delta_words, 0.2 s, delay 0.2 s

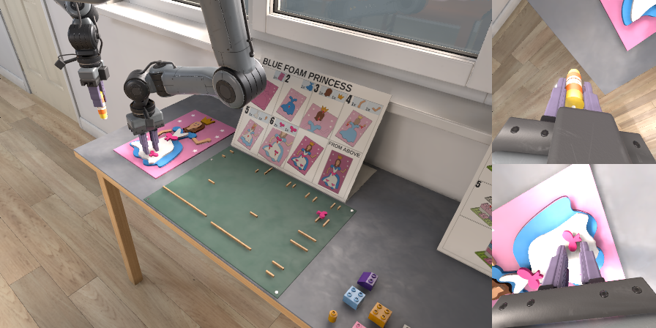R -295 646 943, 0 100 0, -83 0 -56, 21. L -478 561 1091, 0 100 -1, -2 -1 -100, 26. Base. Camera 1391, 0 60 80, 100 0 0

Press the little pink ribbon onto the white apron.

R right 21 up 2 near 7 tipaway 0 L right 0 close 11
